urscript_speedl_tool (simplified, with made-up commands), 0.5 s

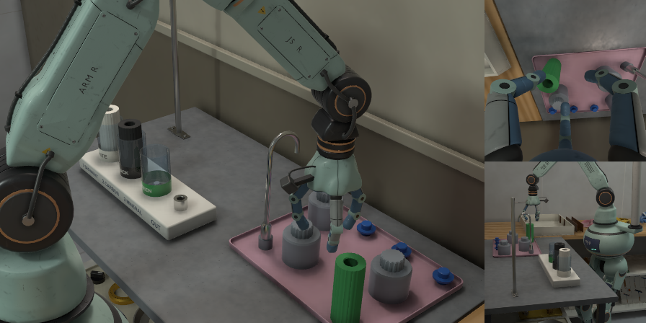R 148 646 923, -1 100 -1, -4 1 100, 70, tips 0 -43 146, 37 21 146, -37 21 147. Base. Camera 1647, 0 49 87, 100 0 0

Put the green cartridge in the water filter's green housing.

speedl(in_tool([-0.059, -0.042, 0.036, -0.01, 0.01, 0.02]), a=5)
rq_move(129)
set_thumb([0.000, 0.000, 0.000])
set_index([0.000, 0.000, 0.000])
set_middle([0.000, 0.000, 0.000])
set_base([0.000, 0.000, 0.000])
